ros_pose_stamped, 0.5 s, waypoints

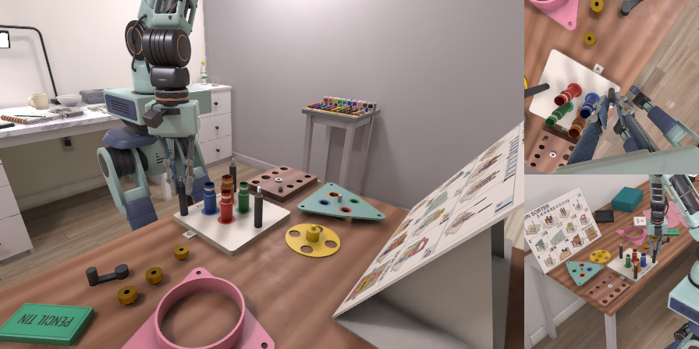R 388 -173 870, 0 0 -100, -70 -72 0, 17. Base. Camera 895 -495 1153, -59 70 -40, 76 65 2
pose: {position: {x: 0.3880, y: -0.1730, z: 0.8703}, orientation: {x: 0.927, y: -0.376, z: 0.002, w: 0.000}}
gripper: {position: 0.0167}
base: {forward: 0.0000, left: 0.0000, turn_left: 0.000}

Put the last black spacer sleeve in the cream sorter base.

pose: {position: {x: 0.3874, y: -0.1723, z: 0.8713}, orientation: {x: 0.927, y: -0.376, z: -0.002, w: -0.002}}
gripper: {position: 0.0269}
